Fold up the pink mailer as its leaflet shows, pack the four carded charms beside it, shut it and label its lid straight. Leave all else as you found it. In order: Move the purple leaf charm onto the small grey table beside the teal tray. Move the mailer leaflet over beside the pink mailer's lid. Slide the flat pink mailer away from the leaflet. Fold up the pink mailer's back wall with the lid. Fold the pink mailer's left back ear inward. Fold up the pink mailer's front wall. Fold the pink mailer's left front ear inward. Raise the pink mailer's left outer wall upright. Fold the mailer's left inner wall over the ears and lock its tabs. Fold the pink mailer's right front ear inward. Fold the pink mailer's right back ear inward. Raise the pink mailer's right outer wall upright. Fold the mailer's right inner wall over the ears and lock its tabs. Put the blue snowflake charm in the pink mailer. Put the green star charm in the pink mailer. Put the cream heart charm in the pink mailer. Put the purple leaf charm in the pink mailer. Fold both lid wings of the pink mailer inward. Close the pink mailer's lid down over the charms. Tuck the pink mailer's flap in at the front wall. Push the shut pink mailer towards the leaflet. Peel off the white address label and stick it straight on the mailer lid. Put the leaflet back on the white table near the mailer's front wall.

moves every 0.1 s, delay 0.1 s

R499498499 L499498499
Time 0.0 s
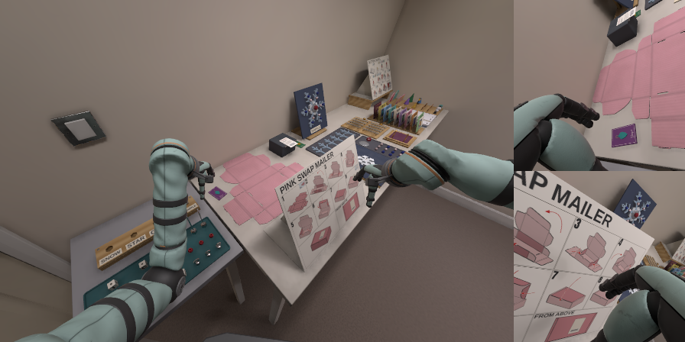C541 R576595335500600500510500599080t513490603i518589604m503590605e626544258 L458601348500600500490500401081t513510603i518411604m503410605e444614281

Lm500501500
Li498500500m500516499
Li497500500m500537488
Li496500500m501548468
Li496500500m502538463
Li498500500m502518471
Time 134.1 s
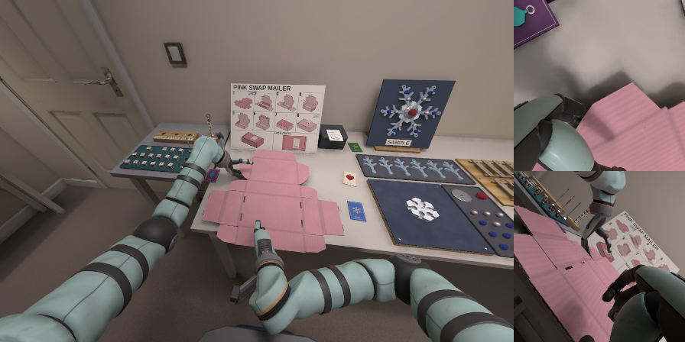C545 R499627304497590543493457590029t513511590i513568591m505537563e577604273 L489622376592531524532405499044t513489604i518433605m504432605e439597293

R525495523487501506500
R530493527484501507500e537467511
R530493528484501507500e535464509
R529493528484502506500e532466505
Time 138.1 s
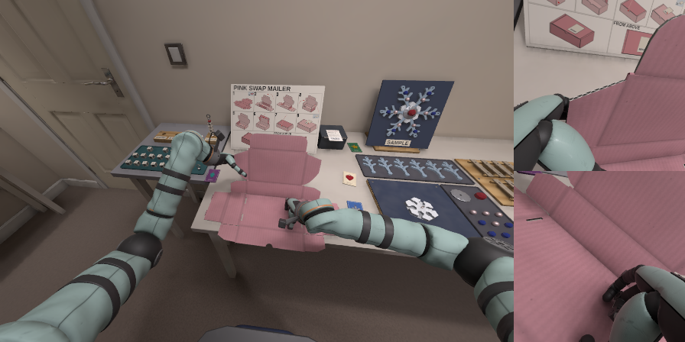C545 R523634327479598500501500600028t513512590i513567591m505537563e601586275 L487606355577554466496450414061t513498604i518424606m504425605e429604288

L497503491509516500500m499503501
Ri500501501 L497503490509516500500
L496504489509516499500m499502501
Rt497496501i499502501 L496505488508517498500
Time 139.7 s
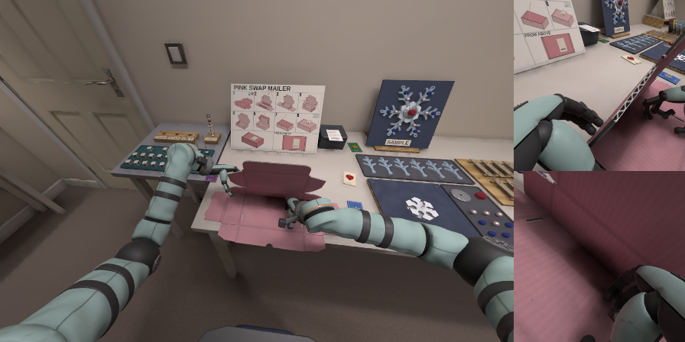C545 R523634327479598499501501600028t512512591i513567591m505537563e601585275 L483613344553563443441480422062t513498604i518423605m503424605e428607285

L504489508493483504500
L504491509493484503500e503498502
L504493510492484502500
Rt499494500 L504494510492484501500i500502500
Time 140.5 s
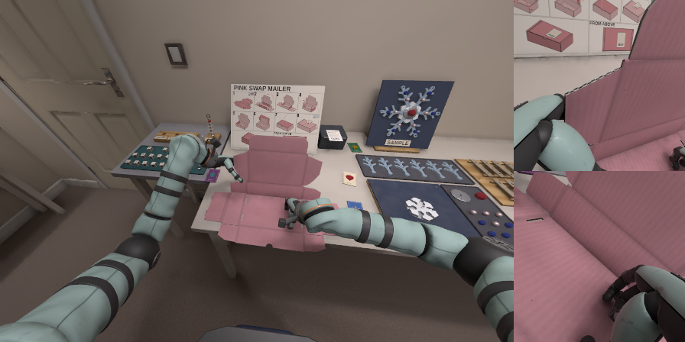C545 R523634327479598499501501600028t512511591i513567591m505537563e601585275 L486607353572556459485456412062t513498604i518424605m503423605e428605286

L504497510491485500500
L503498510491486499500i500499500e507498504
Ri499503501 L503498510490486499500i500499500
Rt500494500 L503498510490485499500
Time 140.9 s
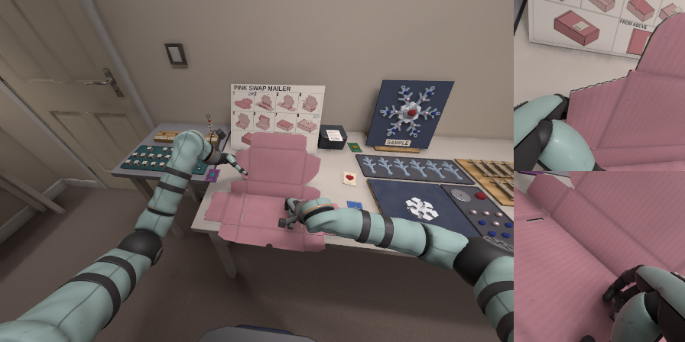C545 R523634327479598499501501600028t512511591i513567591m505537563e601585275 L488606358580551469504443418062t513498604i518424605m504424605e430603288

L503499510491485499500
L504499510490486499500
L503500511490486499500
L503500512490485499500
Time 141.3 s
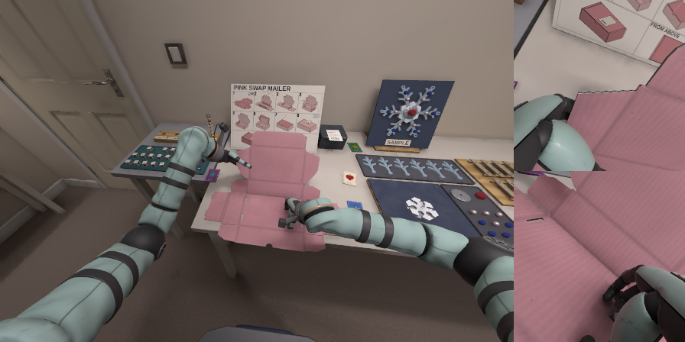C545 R523634327479598499501501600028t513511591i513568591m505537563e601585275 L490606363587545480520431430062t513498604i518423605m504424605e431601291

L503501513490485498500
L502502512491487498500
L501501508494492499500
hold
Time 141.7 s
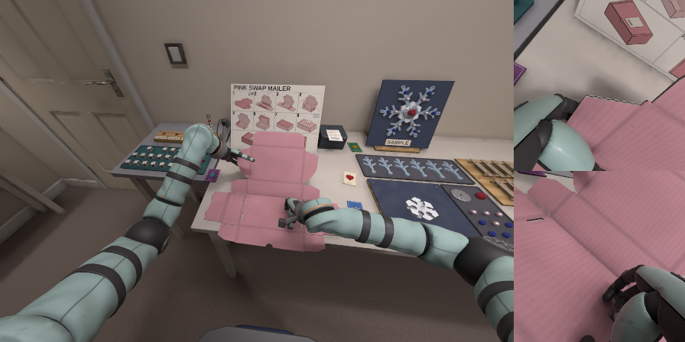C545 R523634327479598499501501600028t513511591i513568591m505537563e601585275 L491606368591541492530422446062t513498604i518423605m504424605e434598293

L500499500
Rt500493500
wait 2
L500500501
hold
Ri499502500 L500500501
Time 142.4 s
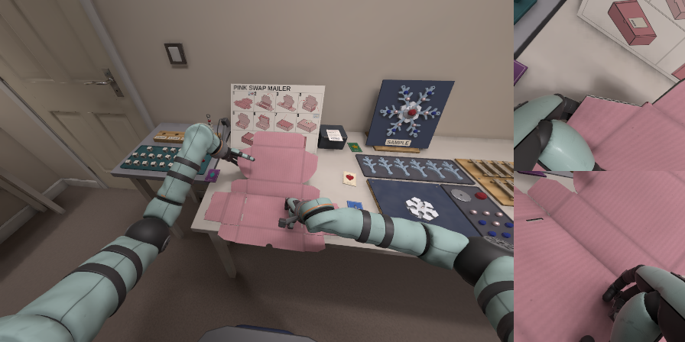C545 R523634327479598499501501600028t513511591i513568592m505537563e601585275 L491606369591541492531421447062t513498604i518423605m504424605e434597294

Rt500493499
hold
Rt500495500i500501500
R501501498501501500500t500494502i499502503e500500500
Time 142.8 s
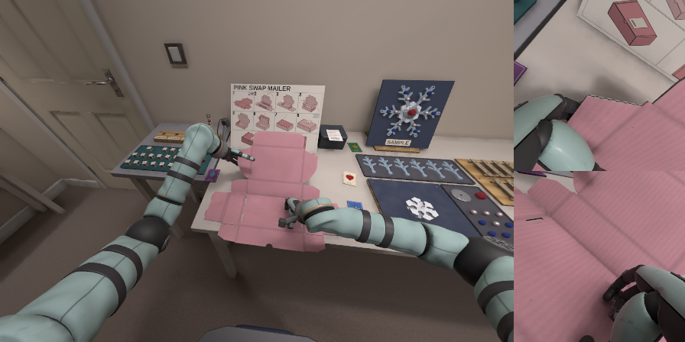C545 R523634327479598499501501600029t513511591i513568591m505537563e601585275 L491607369591541492531421447062t513498604i518423605m504424605e434597294

R502483499501502500500t501490509i499509510e503490503
R506474501501498501500t500484512i499517513
R512481502501490501500t498485510i501517509
R516492502500484502500t500489505
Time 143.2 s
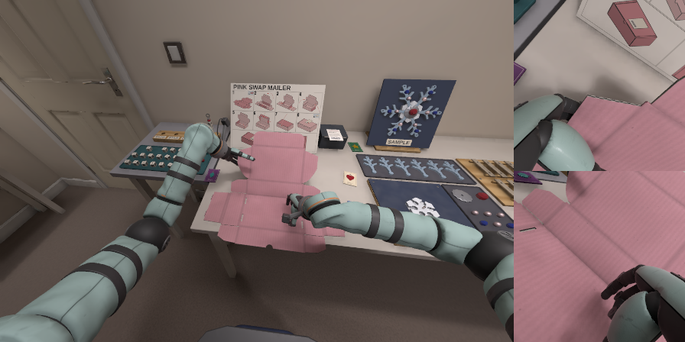C545 R525628327479598499498501600048t514499601i511583603m505537563e603581274 L491607368591541492531421447062t513498604i518423605m504424605e434597292

R517496503499481502500t500494501i501503500
R518498504498481502500t500497500
R517499504499481502500
R517498503499481502500
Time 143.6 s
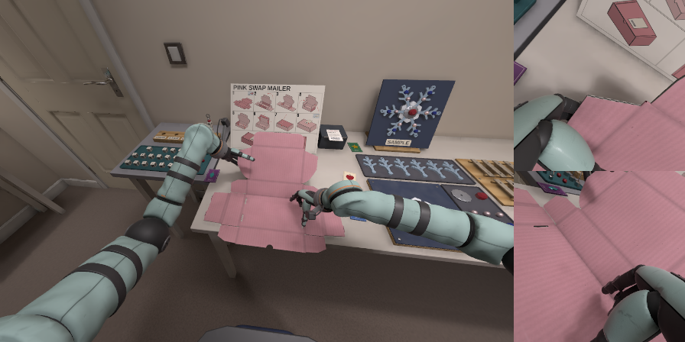C545 R532627329477597491470502596060t513490603i513589604m505537563e611574271 L490607368591541492531421447062t513498604i518423605m504424605e434597293

R517498503499482501500
R517498503499482501500
R516498504499481502500
R516498504499481502500
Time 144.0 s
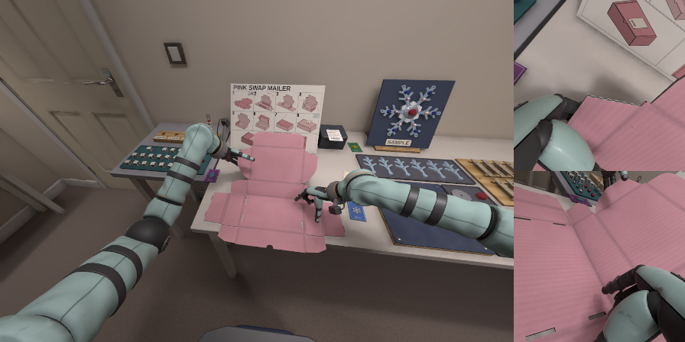C545 R540626330479596483445503584061t513489603i513589604m505537563e614568269 L490607368591541492531421447062t513498604i518423605m504424605e434597293

R516498503499481502500
R516499502499481501500
R516498503499481502500
R515497503499481502500
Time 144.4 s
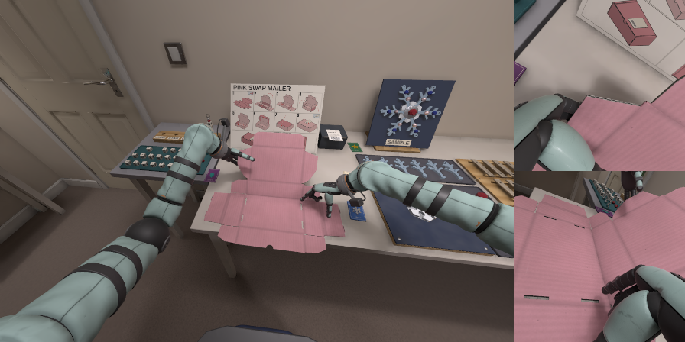C545 R547626332482595476424502565061t513489603i513589604m505537563e614569269 L490607368591541492531421447062t513498604i518423605m504424605e434597293

R515498502499481502500
R515499503499481501500
R513501505499482501500
R507504507499486501500
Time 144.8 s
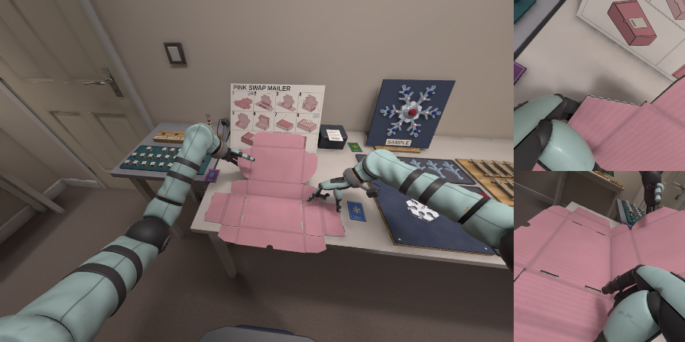C545 R555626334487594470408500540061t513489603i513589604m505537563e610572272 L490607368591541492531421447062t513498604i518423605m504424605e434597293

R499508507499493500500
R494510505
R495510502
R498510500
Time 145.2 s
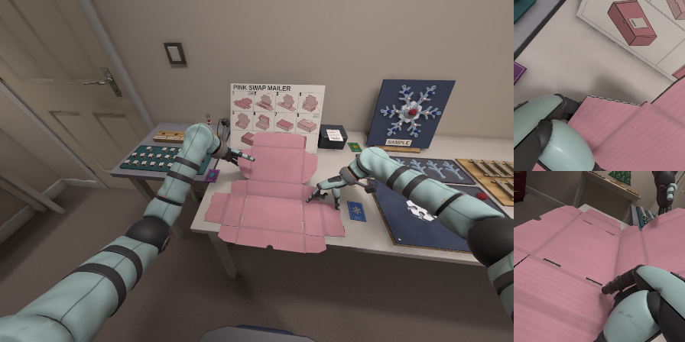C545 R555630337489594467405500531061t513489603i513589604m505537563e603574277 L490607368591541492531421447062t513498604i518423605m504424605e434597292

R499510500
R500508499 L500498496503503501500
L500498493506510501500
Rt498502501 L501498492508514501500
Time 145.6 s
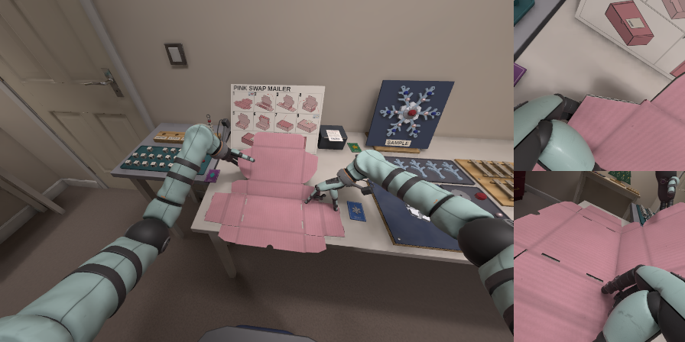C545 R554632338489594468405500531062t514488603i513589604m505537563e601576279 L491607368590542490530423443062t513498604i518423605m504424605e434598293

Rt498503501i500501500 L502498492510515501500
Ri499501500 L501498491510515501500
Rt497503501 L499498490510515501500
L499498490510515501500i500501500e500505497
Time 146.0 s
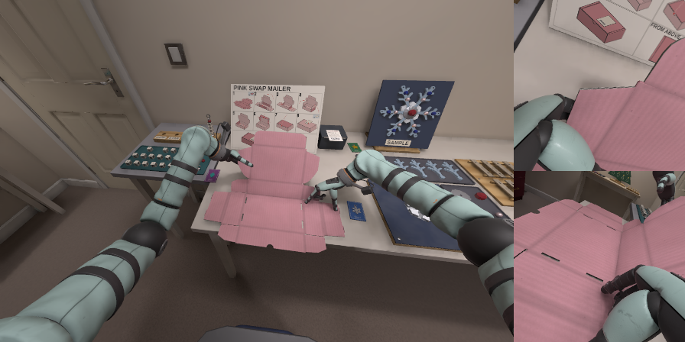C545 R554632338489594468405500531062t515488603i514589604m505537563e601576279 L490606363586546477516433427062t513498604i518423605m504424605e433599292

Rt496503501 L498499490510515501500
Rt496504501 L498500490510515501500
Ri498500500 L497499490510515501500
Rt495504501 L497500490510515500500
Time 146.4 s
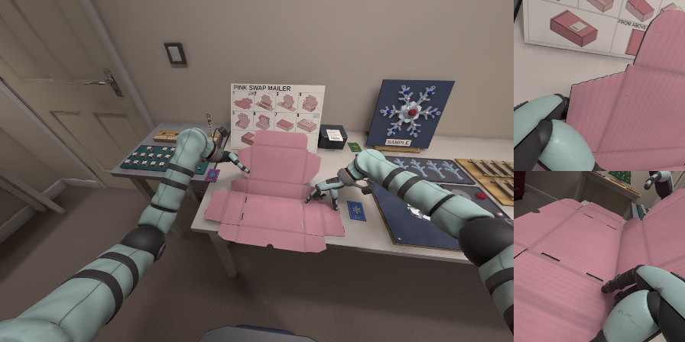C545 R555632338489594468405500531062t514488603i514589604m505537563e601576279 L489606359578552466499446416062t513498604i518424605m504424605e431601290

L497501490509515500500
R500507498t495505501 L497502490509515500500
L497502490509515499500
L497503490508515499500
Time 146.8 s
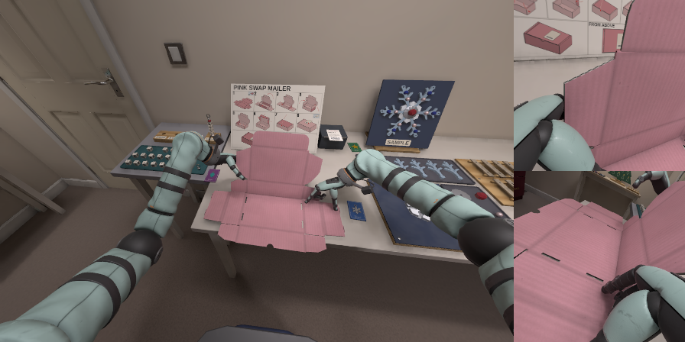C545 R554632338489594468405500531062t514488603i513589604m505537563e601576279 L487607354569558457479459411062t513498604i518423605m504424605e430603288

Rt495506501 L497504489508516499500
Rt494506501i498500499 L497505489507517498500
L497506489507517497500e503502498
Rt494507502 L497507490506516497500e504502498
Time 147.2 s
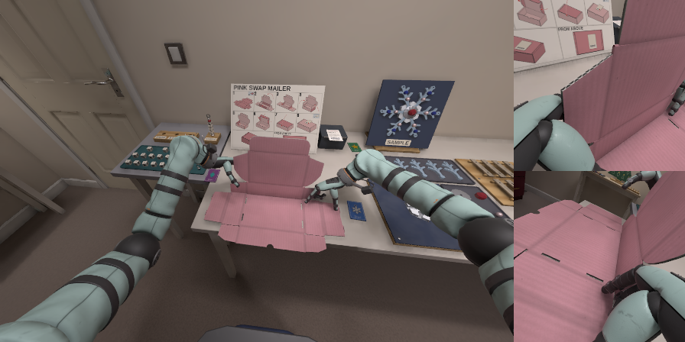C545 R554632338489594468405500531063t514488603i513589604m505537563e601576279 L485610349559562448456471415062t513498604i518422605m504424605e428604287

Rm500500499 L497509490506516497500e503501500
Rt494508502 L497510492506517496500i500503501m499500500
Ri498499500 L497511493506517496500
Rt494508502 L496512494506516496500i500504501
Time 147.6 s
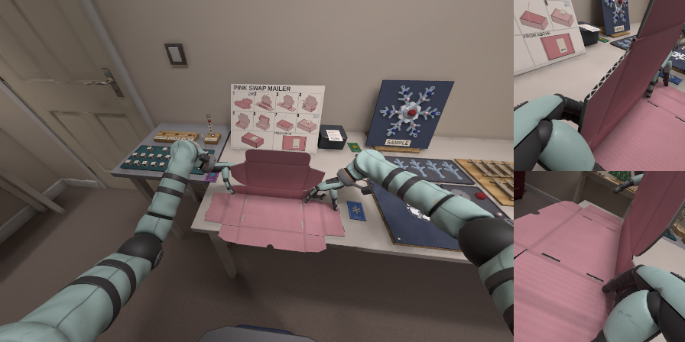C545 R554632338489594468405500531062t513488603i513590603m505537562e601576279 L483614345549564441435482426063t513498604i518421605m504423605e430605287

L496512495506516496500
Rt493508502i497496501 L497511496507516496500i500505500
Ri497494502m500500501 L497509496508516497500i499506500
Rt493509502i498492502 L497508494508515499500
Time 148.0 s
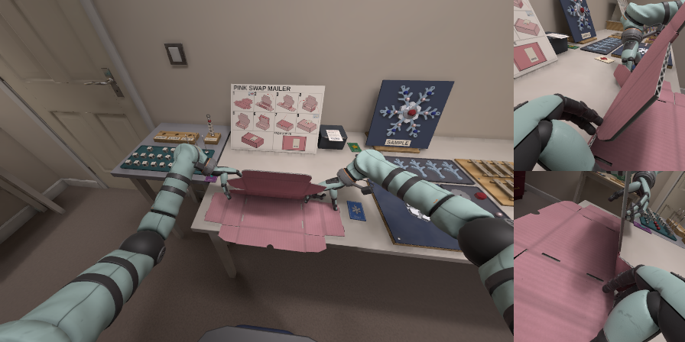C545 R554632338489594468405500531062t513488603i513590603m505537562e601576279 L481619343539568438418495443063t513498604i519422605m503423605e431603288

Ri498491502 L497508493509515501500
Ri498489503 L498506495508511502500
Ri498488503
Ri498487503 L500499501498498501500m501501500
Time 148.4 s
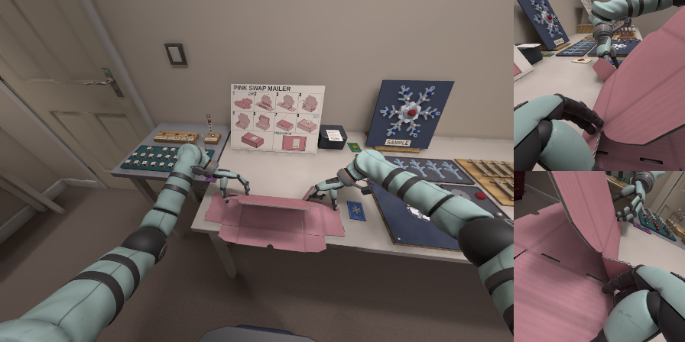C545 R554632338489594468405499531062t513488603i513589603m505537563e601576279 L480622341528575440409501458062t513498604i518424605m503423605e432602290

Rt493510502i498486503 L501496504493491501500m501501501
Ri498485503 L502493506490485501500e501503498
Rt493511502 L503491506490483502500
L504489505491484503500m499500500
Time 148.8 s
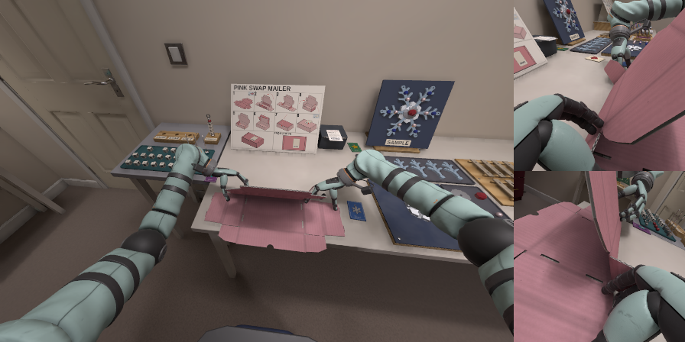C545 R554632338488594468405499532062t513487603i513588604m505537563e601576279 L481620343537569438417495445061t513498604i518425605m504423606e432603289

Rt493512503 L504487504492484504500
L505487504492483505500i500501500
Rt493513503 L505488506493483505500
L505488508493483504500
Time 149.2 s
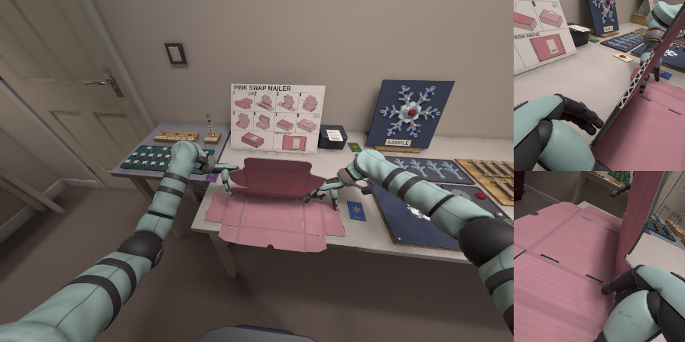C545 R554632338488594468405499532062t513488603i513588604m505537563e601576279 L483614345548564440434482427061t513498604i517425605m503423606e430604287

Rt494514503 L505489509493483504500i501500501
L505490511493483504500e503499502
L505491513493483503500
Rt494514503i499486503 L504493511495487502500
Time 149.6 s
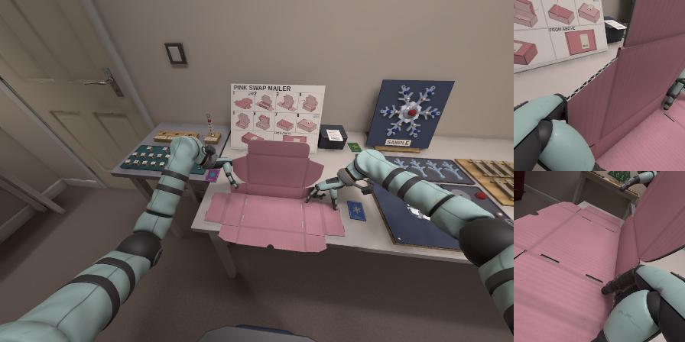C545 R554632338489594468405499532061t512488603i513588604m505537563e601576279 L485610350559561448456470415061t513498604i518424606m503423606e429604288

L502497505498494502500i500500499
Li500499499
Rt494514503
hold
hold
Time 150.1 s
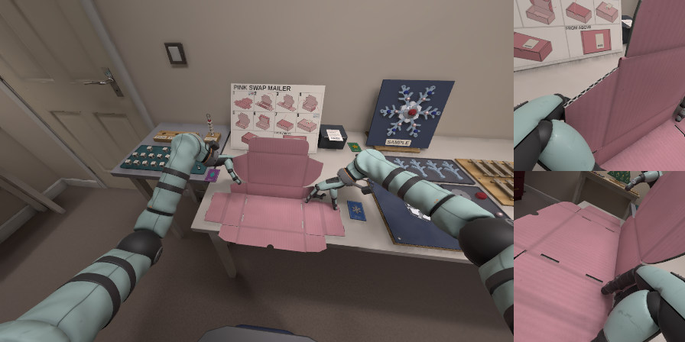C545 R554632338489594468405499532061t513489603i513588604m505537563e601576279 L486609352562561451465466413062t513498604i518424605m503423606e429603288

Rt494515503
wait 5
Rt494515502
hold
hold
L480500506t500496500i500504500m500503500
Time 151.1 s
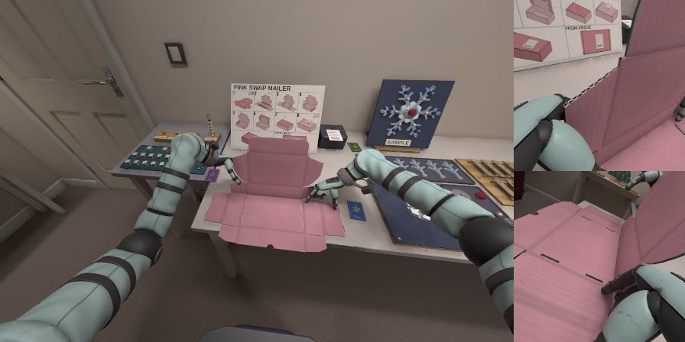C545 R554632338489594468405500532061t512489603i513587604m505537563e601576279 L486609352562561451464467413062t513498604i518424605m503423606e429603288

Rt495515503 L460502511502499500500t500494500i500505500m500505500
L463506515507498501500i500505500
L476509517513497503500t500495500i500505500m500505500
L488511516516497504500t500495500i500504500m500505500
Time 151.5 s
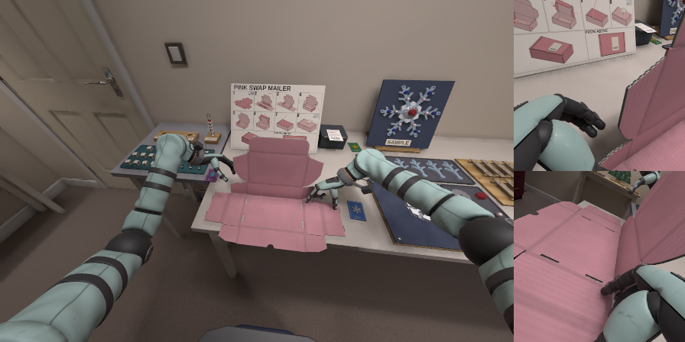C545 R555631338489594468405500532059t512490603i513586605m505537563e601576279 L473611357563565457466473410052t513493604i518429605m503428606e424602288

L496512515517497504500t500491500i500506500m500503499e510511492
L499512515517496504500t500499500i500502500m500502500
L501514513516496504500t500492499i500505499m500503499
L506520508510498503500t500502500i500499500m500501500
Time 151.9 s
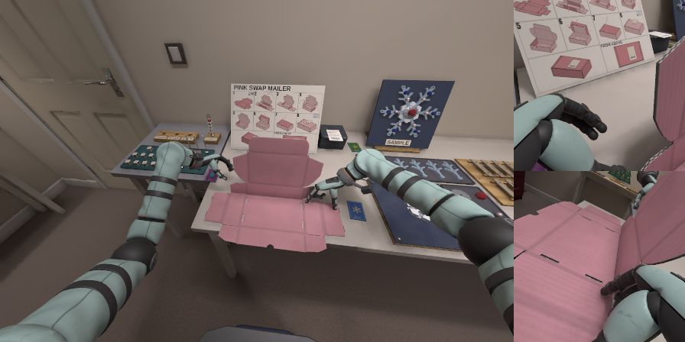C545 R554632338489594468405500531059t512490603i513586605m505537563e601576279 L470617365560577478472495404042t513487604i518434605m503432605e427606284

Rt496513502 L512525504
L516523500
L517516496
L510506489
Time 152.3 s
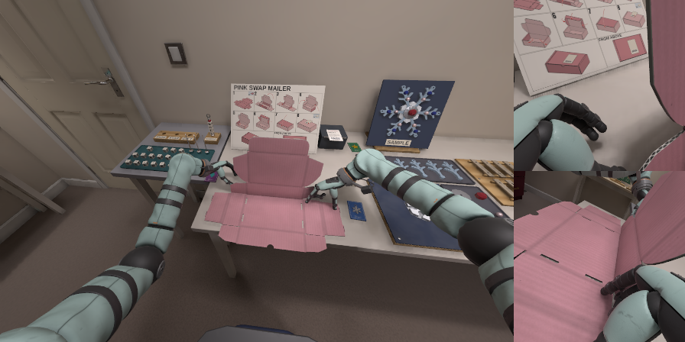C545 R554631338489594468405500531059t512490603i513586605m505537563e601576279 L476628366559579483473500404043t513488604i518433605m503433605e432610281

L502499482
Rt496513503 L501496479500500498500
Rt497513503 L505496479499500496500
L510497480497500493500
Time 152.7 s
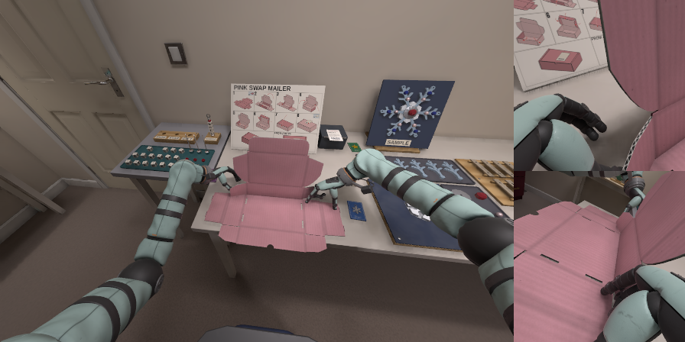C545 R554631338489594468405500531059t512490603i513586605m505537563e601576279 L477627359561578484473501404043t513488604i518433605m503433605e430614276

Rt497512502 L514498482496501489500
L517499487496501487500
L517499491497500488500e502504493
Rt497512502 L511500495498500493500e498502496
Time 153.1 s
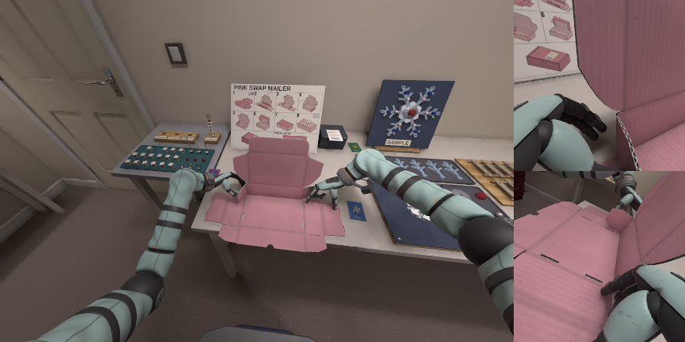C545 R554632338489594468405500531059t512490603i513586605m505537563e601576279 L483626352572566480473500404043t512489604i518433605m503433605e432618270

Le499500500
hold
Rt498511502
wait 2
L502499500t501500500
Rt498510502
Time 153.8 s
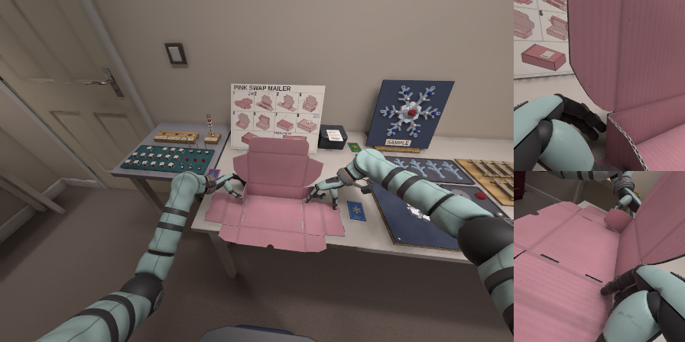C545 R554632338489594468405500531059t512490603i513586605m505537563e601576280 L485626351575563479473500404043t512489604i518433605m503433605e431619269

L502499500
Lt502500500
hold
hold
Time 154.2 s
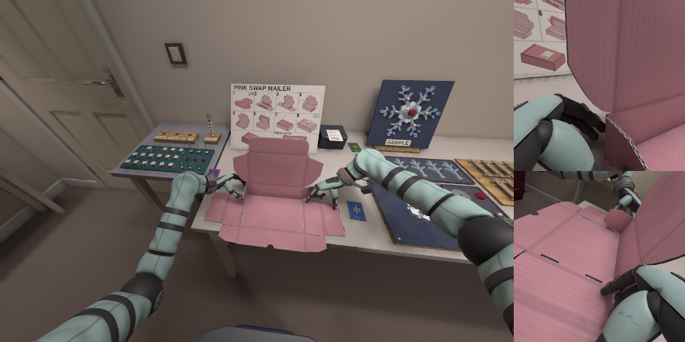C545 R554632338489594468405500531059t512490603i513586605m505537563e601576279 L485626351575563479473500404044t512489604i518433605m503433605e431619269

Rt498509502
hold
hold
Lt501499500
Rt498509502
Rt498508502
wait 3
L503499495499500498500t500495500i500504500m500504500
Rt499507501 L506499491499500495500t500490500i500510500m500510500
